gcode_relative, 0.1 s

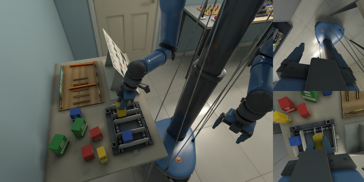R 352 -232 152, 29 -19 -94, -55 -84 0, 29. L 150 223 153, 0 0 -100, 0 -100 0, 94. Base. Camera 645 98 762, -51 -41 -76, -65 76 3

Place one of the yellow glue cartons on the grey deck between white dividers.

T1 G91 G1 X-0.4 Y-0.2 Z-0.7 A0.0 B0.0 C0.0 S26.7
